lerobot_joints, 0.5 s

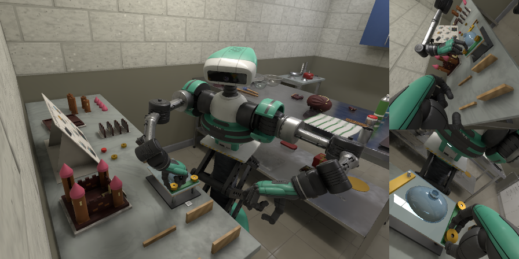R joints 102 -2 -91 43 125 -108 -113, 496 47 94, 0 -1 -100, -96 27 0, 23, tips 15 30 124, 24 68 125, 6 68 125, -10 41 64, -21 39 57. L joints 101 82 -78 89 133 -75 -87, 519 367 187, 39 -13 -91, -4 99 -16, 16, tips 17 -26 107, 17 -69 108, 6 -44 74, -10 -40 66, -21 -39 60. Torso joints 205. Base. Camera 987 482 658, -72 -53 -45, -61 79 7
{"right_j1.pos": 102.2, "right_j2.pos": -2.5, "right_j3.pos": -90.6, "right_j4.pos": 43.0, "right_j5.pos": 125.4, "right_j6.pos": -108.2, "right_j7.pos": -112.8, "right_grip.pos": 24, "right_thumb_x.pos": 15.3, "right_thumb_y.pos": 30.4, "right_thumb_z.pos": 123.6, "right_index_x.pos": 23.6, "right_index_y.pos": 67.8, "right_index_z.pos": 125.0, "right_middle_x.pos": 5.9, "right_middle_y.pos": 68.4, "right_middle_z.pos": 124.7, "right_ring_x.pos": -9.9, "right_ring_y.pos": 40.5, "right_ring_z.pos": 63.5, "right_little_x.pos": -21.2, "right_little_y.pos": 39.0, "right_little_z.pos": 57.3, "left_j1.pos": 101.1, "left_j2.pos": 81.6, "left_j3.pos": -77.9, "left_j4.pos": 88.5, "left_j5.pos": 132.5, "left_j6.pos": -74.5, "left_j7.pos": -87.3, "left_grip.pos": 16, "left_thumb_x.pos": 17.0, "left_thumb_y.pos": -25.6, "left_thumb_z.pos": 106.6, "left_index_x.pos": 17.0, "left_index_y.pos": -68.7, "left_index_z.pos": 108.0, "left_middle_x.pos": 6.4, "left_middle_y.pos": -43.7, "left_middle_z.pos": 74.3, "left_ring_x.pos": -10.0, "left_ring_y.pos": -39.9, "left_ring_z.pos": 65.8, "left_little_x.pos": -21.1, "left_little_y.pos": -38.8, "left_little_z.pos": 59.7, "t1.pos": 205.4, "forward.pos": 0.0, "left.pos": 0.0, "turn_left.pos": 0.0}

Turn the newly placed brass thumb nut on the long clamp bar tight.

{"right_j1.pos": 105.7, "right_j2.pos": 24.7, "right_j3.pos": -95.1, "right_j4.pos": 83.5, "right_j5.pos": 123.2, "right_j6.pos": -62.9, "right_j7.pos": -50.8, "right_grip.pos": 7, "right_thumb_x.pos": 16.5, "right_thumb_y.pos": 41.5, "right_thumb_z.pos": 120.5, "right_index_x.pos": 22.6, "right_index_y.pos": 60.4, "right_index_z.pos": 123.1, "right_middle_x.pos": 5.9, "right_middle_y.pos": 61.1, "right_middle_z.pos": 122.8, "right_ring_x.pos": -9.8, "right_ring_y.pos": 40.5, "right_ring_z.pos": 59.3, "right_little_x.pos": -21.0, "right_little_y.pos": 39.8, "right_little_z.pos": 53.0, "left_j1.pos": 101.0, "left_j2.pos": 81.4, "left_j3.pos": -78.0, "left_j4.pos": 88.3, "left_j5.pos": 132.5, "left_j6.pos": -74.4, "left_j7.pos": -87.5, "left_grip.pos": 16, "left_thumb_x.pos": 16.9, "left_thumb_y.pos": -24.8, "left_thumb_z.pos": 106.7, "left_index_x.pos": 16.7, "left_index_y.pos": -68.7, "left_index_z.pos": 107.9, "left_middle_x.pos": 6.4, "left_middle_y.pos": -43.8, "left_middle_z.pos": 74.4, "left_ring_x.pos": -10.1, "left_ring_y.pos": -39.6, "left_ring_z.pos": 65.5, "left_little_x.pos": -21.4, "left_little_y.pos": -39.2, "left_little_z.pos": 59.1, "t1.pos": 206.4, "forward.pos": 0.0, "left.pos": 0.0, "turn_left.pos": 0.0}
